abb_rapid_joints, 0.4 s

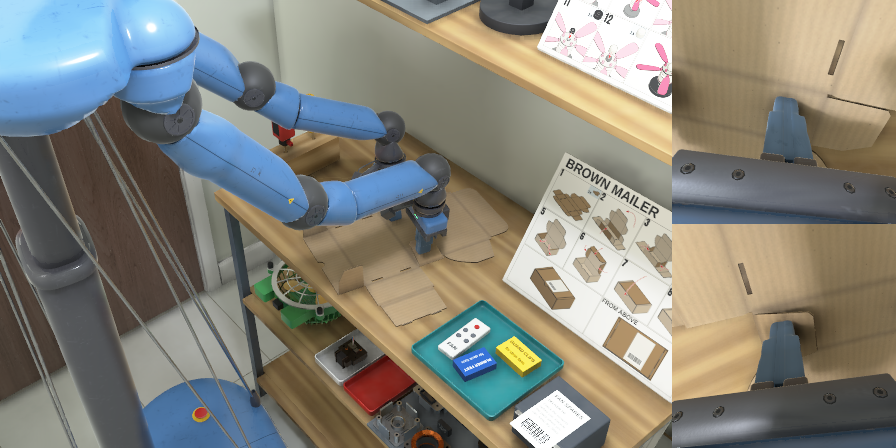R joints -9 30 51 7 -80 12, 595 -109 31, 1 12 -99, 7 99 12, 0. L joints -16 42 26 8 -67 9, 606 33 15, -1 -13 -99, 7 99 -13, 0. Torso joints 769. Base. Camera -146 -1256 1282, 32 69 -65, 89 -46 -5
T_ROB_R: MoveAbsJ [-8.9,29.9,51.3,6.7,-79.9,12.1], vmax, fine, tool0;
T_ROB_R: g_MoveTo 0.0;
T_ROB_L: MoveAbsJ [-16.1,42.2,25.7,8.2,-66.6,8.9], vmax, fine, tool0;
T_ROB_L: g_MoveTo 0.0;
Set_torso [768.9];
Set_base [0.0,0.0,0.0];

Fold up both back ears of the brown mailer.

T_ROB_R: MoveAbsJ [-8.8,31.1,46.1,8.2,-75.4,11.2], vmax, fine, tool0;
T_ROB_L: MoveAbsJ [-14.6,36.8,39.9,6.0,-75.7,9.1], vmax, fine, tool0;
Set_base [0.0,-0.1,0.0];
